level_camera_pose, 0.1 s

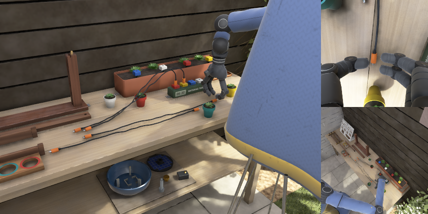R 284 655 1357, -1 100 0, -56 -1 83, 23, tips 0 -23 158, 15 22 160, -15 22 160. Base. Camera 687, 1 47 88, 100 -2 0
R571664589499600500444499583023t500500500i500500500m500500500 B500500500

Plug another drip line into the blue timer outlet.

R569670588499600501444499583023
